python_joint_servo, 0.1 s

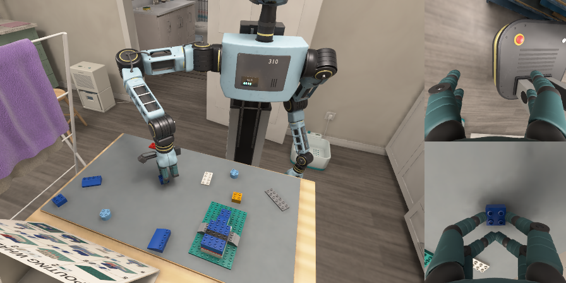R joints 92 72 -111 112 -97 72 10, 416 -321 863, 0 0 -100, -86 -51 0, 25, tips 19 -20 130, 19 22 131, -19 5 126, -19 -5 126. L joints -35 -7 24 69 -154 42 -134, 59 268 469, 0 -17 -98, 0 -98 17, 112, tips 19 66 131, 19 -66 131, -19 -66 131, -19 66 131. Torso joints 701. Base. Camera 990 -122 1499, -78 -5 -62, -9 100 3
right.servo_j([1.603, 1.256, -1.944, 1.956, -1.694, 1.251, 0.183])
right.gripper.move(0.025)
right.move_thumb(0.019, -0.020, 0.130)
right.move_index(0.019, 0.022, 0.131)
right.move_middle(-0.019, 0.005, 0.126)
right.move_ring(-0.019, -0.005, 0.126)
left.servo_j([-0.602, -0.120, 0.413, 1.201, -2.685, 0.730, -2.344])
left.gripper.move(0.112)
left.move_thumb(0.019, 0.066, 0.131)
left.move_index(0.019, -0.066, 0.131)
left.move_middle(-0.019, -0.066, 0.131)
left.move_ring(-0.019, 0.066, 0.131)
torso.move(0.701)
base.move(0.000, 0.000, 0.000)

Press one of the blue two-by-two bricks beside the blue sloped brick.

right.servo_j([1.649, 1.148, -1.915, 1.933, -1.637, 1.306, 0.165])
right.gripper.move(0.010)
right.move_thumb(0.019, 0.002, 0.122)
right.move_index(0.019, -0.011, 0.115)
right.move_middle(-0.019, -0.010, 0.117)
right.move_ring(-0.019, 0.010, 0.117)
left.servo_j([-0.594, -0.116, 0.413, 1.185, -2.682, 0.724, -2.347])
torso.move(0.703)
